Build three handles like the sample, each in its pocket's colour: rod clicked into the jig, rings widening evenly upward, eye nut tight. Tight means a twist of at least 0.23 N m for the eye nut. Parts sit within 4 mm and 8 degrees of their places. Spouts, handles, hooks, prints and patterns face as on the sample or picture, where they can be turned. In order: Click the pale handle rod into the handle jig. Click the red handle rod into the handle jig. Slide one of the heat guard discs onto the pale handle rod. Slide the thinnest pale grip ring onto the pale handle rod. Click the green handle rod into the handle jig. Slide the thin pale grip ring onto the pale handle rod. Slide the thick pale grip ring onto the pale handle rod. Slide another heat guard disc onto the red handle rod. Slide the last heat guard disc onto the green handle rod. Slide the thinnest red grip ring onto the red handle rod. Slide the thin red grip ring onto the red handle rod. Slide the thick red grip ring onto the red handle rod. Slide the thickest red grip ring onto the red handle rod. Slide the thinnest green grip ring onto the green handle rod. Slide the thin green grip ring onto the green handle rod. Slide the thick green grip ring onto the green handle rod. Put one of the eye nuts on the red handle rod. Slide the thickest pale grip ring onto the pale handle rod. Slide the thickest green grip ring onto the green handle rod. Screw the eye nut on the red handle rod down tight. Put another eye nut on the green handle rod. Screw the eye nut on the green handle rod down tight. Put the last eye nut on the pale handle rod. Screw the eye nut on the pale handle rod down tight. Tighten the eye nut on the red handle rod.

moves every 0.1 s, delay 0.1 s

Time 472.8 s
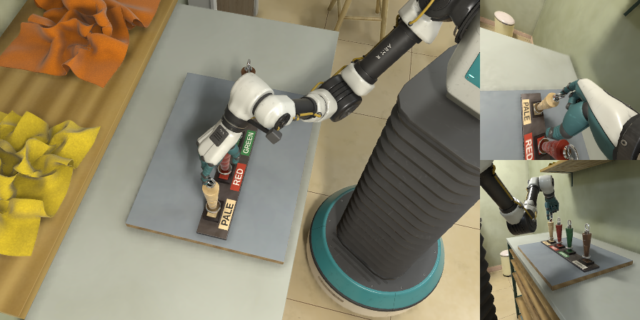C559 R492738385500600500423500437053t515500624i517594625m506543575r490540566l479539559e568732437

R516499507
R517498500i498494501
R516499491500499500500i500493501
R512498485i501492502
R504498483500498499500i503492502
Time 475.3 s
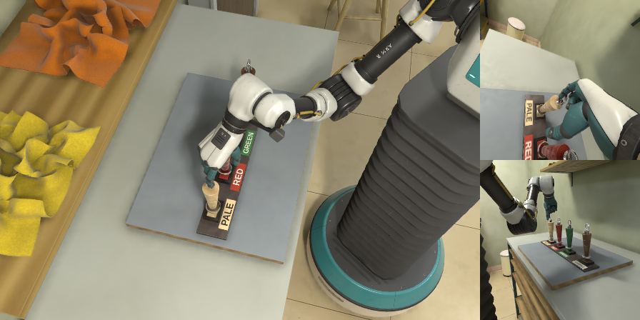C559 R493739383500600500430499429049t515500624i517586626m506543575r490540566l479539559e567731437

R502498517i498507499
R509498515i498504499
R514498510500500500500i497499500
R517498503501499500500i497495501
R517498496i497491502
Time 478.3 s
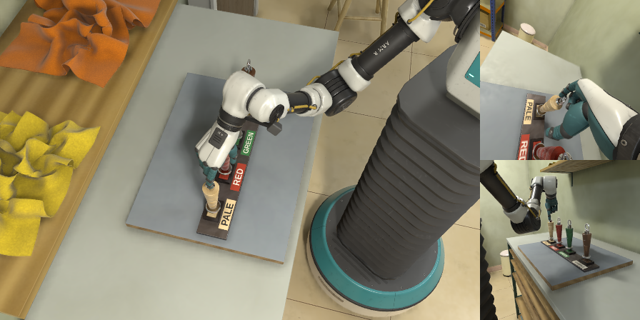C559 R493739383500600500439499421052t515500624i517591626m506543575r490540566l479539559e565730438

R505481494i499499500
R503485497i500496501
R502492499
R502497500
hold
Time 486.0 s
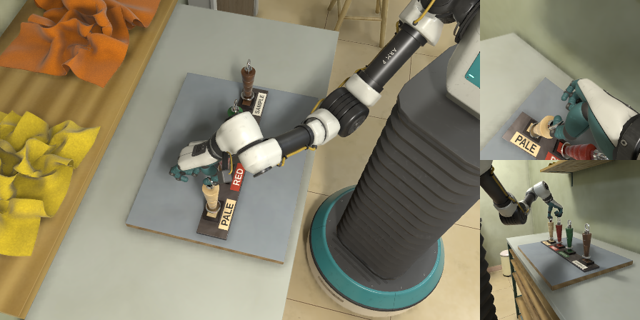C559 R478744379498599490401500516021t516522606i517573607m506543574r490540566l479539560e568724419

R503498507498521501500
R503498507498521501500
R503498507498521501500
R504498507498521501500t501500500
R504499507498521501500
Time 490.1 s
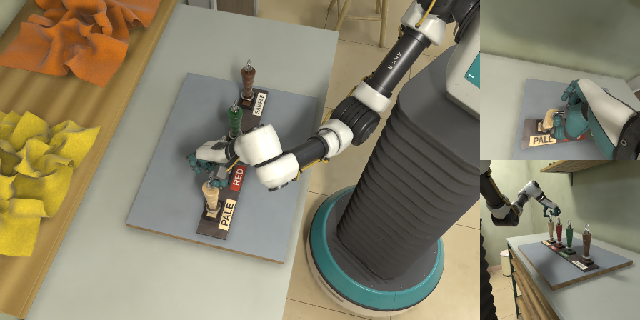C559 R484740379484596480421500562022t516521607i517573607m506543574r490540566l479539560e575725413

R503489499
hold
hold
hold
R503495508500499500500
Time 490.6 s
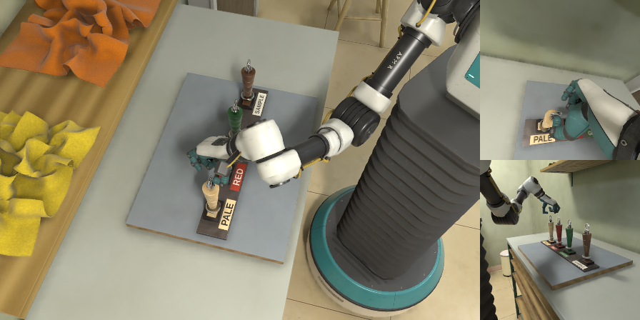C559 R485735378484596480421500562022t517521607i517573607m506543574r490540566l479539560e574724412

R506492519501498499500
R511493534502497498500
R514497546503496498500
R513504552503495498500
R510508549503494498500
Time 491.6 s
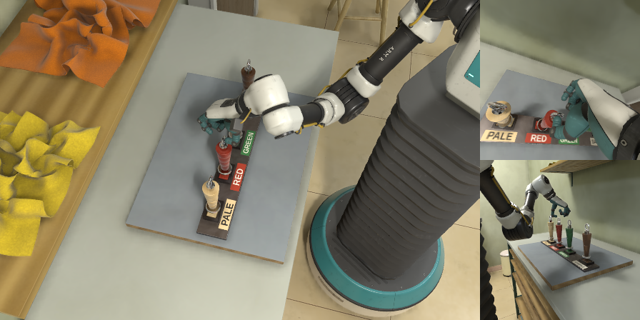C559 R491739408491598483413501549022t517521607i517573607m506543574r490540566l479539560e574736438

hold
R501498500500500500500
hold
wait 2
R501503500500501501500
R500508500500502501500
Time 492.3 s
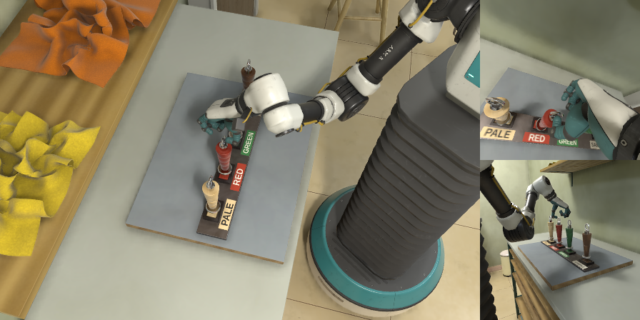C559 R491740408492598483411500546022t517521607i517573607m506543574r490540566l479539560e574737440

R499510501
R497508503
R494504504
R492501505
R492498505499502501500
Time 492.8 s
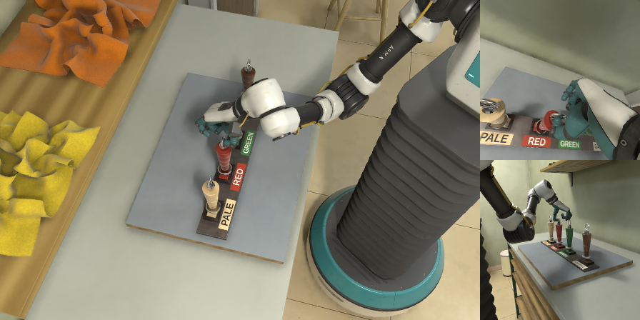C559 R489744410491598483412500548022t517521607i517573607m506543574r490540566l479539560e575738442

R493498506499505501500t500501500
R497498505498509501500
R500498505498512502500
R503498504498515502500
R505498504497517502500
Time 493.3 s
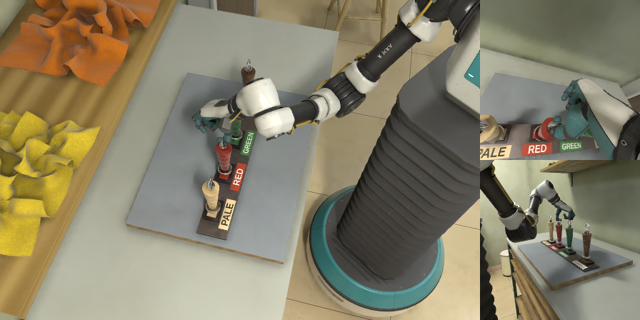C559 R486744412486597482419500559022t517521607i517573607m506543574r490540566l479539560e573737443

R506498504497519503500
R506499504497519503500
R506499503498519503500t500501499
R506498503498519503500
R507498502498519504500
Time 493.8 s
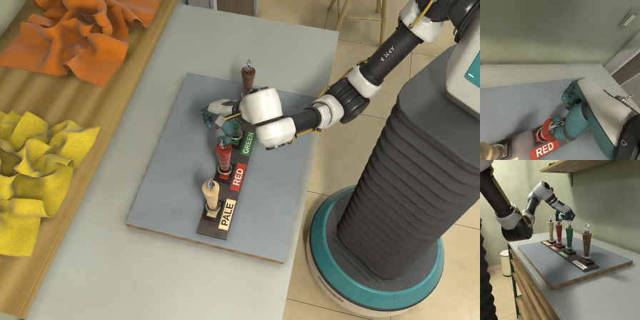C559 R488744414476596484443500582022t517521606i517573607m506543574r490540566l479539560e575737438

R507499502498519504500
R507499502499519503500
R507499502499519503500
R507498501499519503500
R507499501500518502500
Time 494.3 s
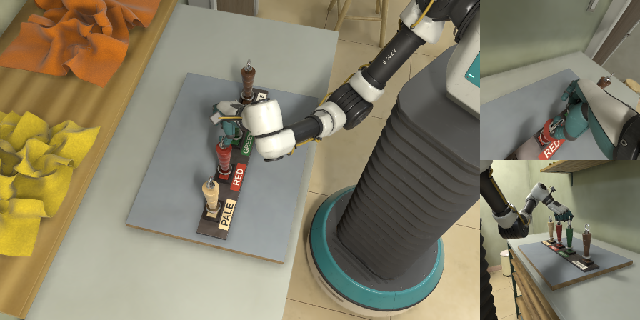C559 R490744415466593490472500596022t516521607i517573607m506543574r490540566l479539560e576736432

R505499500500512500500
R503499500500506499500
R502499500
hold
hold
R499499500500494500500
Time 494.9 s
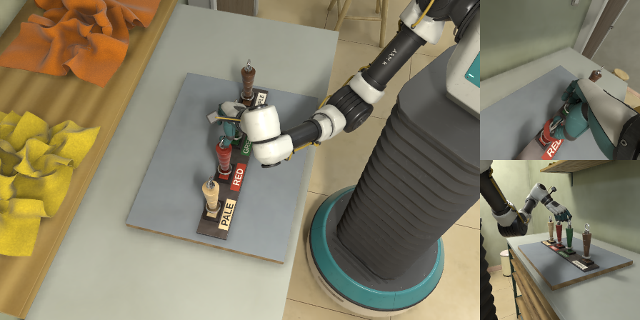C559 R491744416464593495484500599021t516521607i517573607m506543574r490540566l479539560e575734429

R497499499500486500500
R496499499500481500500
R496498498500482500500
R497498499500488500500
hold
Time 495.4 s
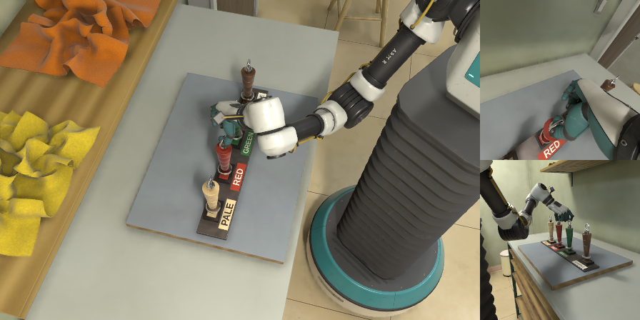C559 R489744415467593486460500592021t517522606i517573607m506543574r490540566l479539560e576737434

hold
hold
hold
R501498499500497500500
R500498498500493500500
R500498496500488500500t500500501
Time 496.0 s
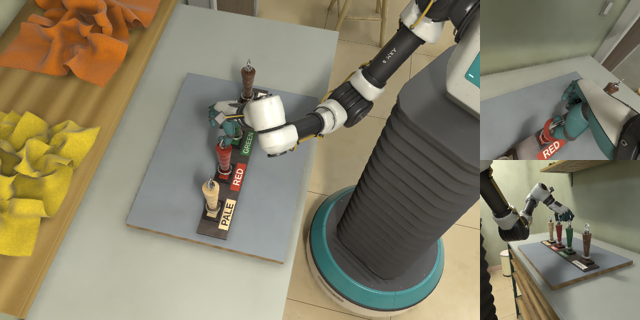C559 R489744415468593484456500590021t517522606i517573607m506543574r490540566l479539560e577737435

R500498494500486500500
R502498492500485501500
R504498491500486501500t500499500
R506497490499488500500
R507496490500490500500t500498500
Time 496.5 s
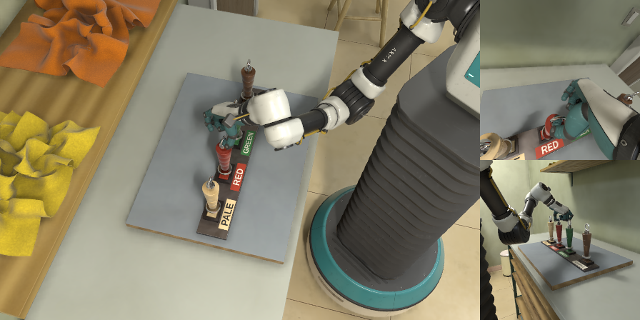C559 R489744411472593477436499577020t516523606i517573607m506543574r490540566l479539560e578739439

R507492491500494500500
R505487494
R504482496
R504480498t500501500
R503483499
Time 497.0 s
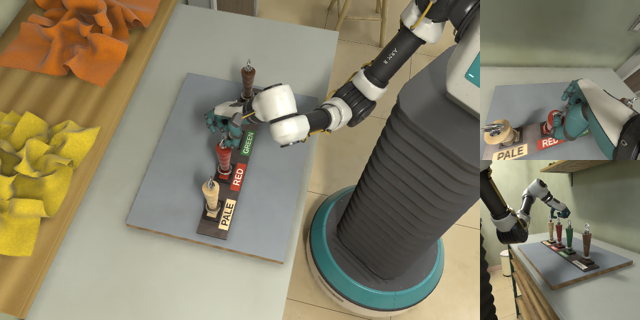C559 R491739408474593475431500572022t517521606i517573607m506543574r490540566l479539560e579739437

R502489500
R501495500
R501497500
hold
hold
R502490500498497502500
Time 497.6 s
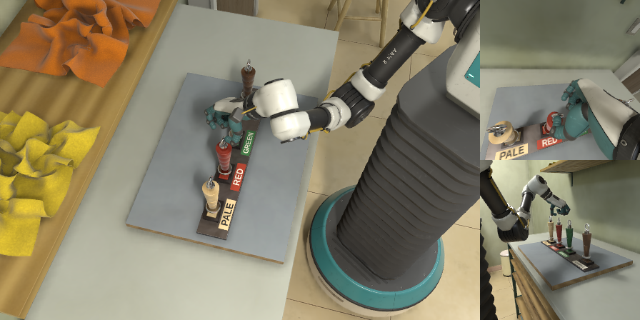C559 R491736408474593475431500572021t516521606i517573607m506543574r490540566l479539560e578738435

R502481500496495504500t499495501i499506501
R502465500493492506500t499489510i498515515
R502454500492489507500t499482517i498526518
R502445501490487509500t500473513i500525510
R502446502490487508500t500479506
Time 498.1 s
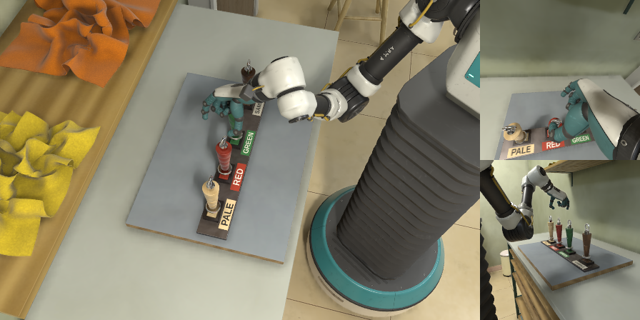C559 R491721407470588463422500563049t516506621i514597625m506543574r490540566l479539560e574737439

R502458503492489506500t500487500
R502472502495492504500
R502486501497496502500
R502493499
hold
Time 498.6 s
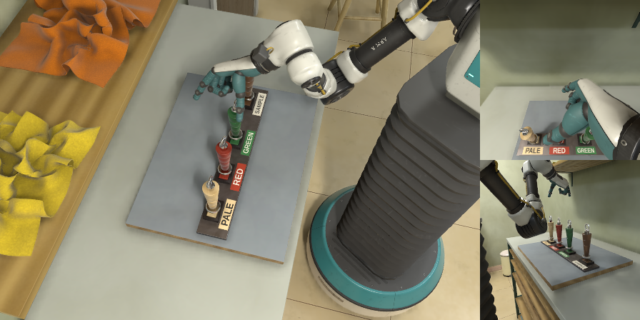C559 R492706408469581449414500551071t516488623i515605624m506543574r490540566l479539560e565732449

hold
hold
hold
hold
hold
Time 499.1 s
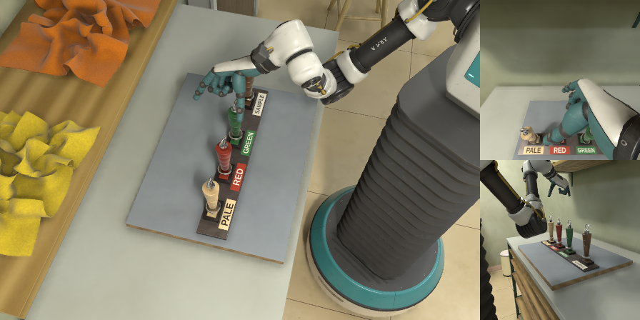C559 R492706408470581449414500551071t516488623i515605624m506543574r490540566l479539560e565732449

hold
hold
hold
hold
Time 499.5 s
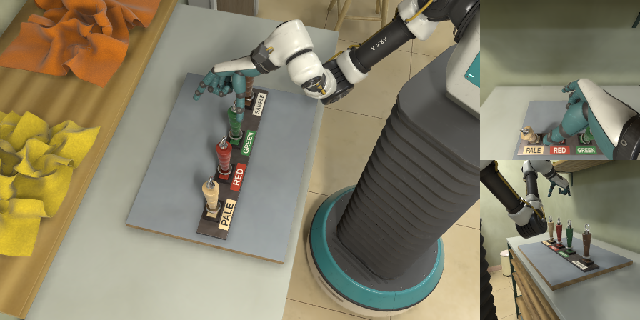C559 R492706408470581449414500551071t516488623i515605624m506543574r490540566l479539560e565732449

hold
hold
hold
hold
hold
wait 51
done
